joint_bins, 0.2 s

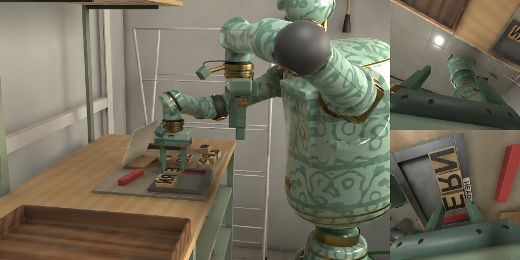R joints 67 33 -61 104 114 -133 34, 481 -160 52, 0 -2 -100, 97 -24 0, 50. L joints 133 51 -97 135 -97 108 -133, 333 185 254, 0 0 -100, 0 -100 0, 110. Torso joints 280. Camera 485 1246 494, -5 -97 -22, -100 5 0

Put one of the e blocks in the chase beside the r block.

126 126 129 125 123 130 125 97 128 128 128 128 128 128 128 255 128
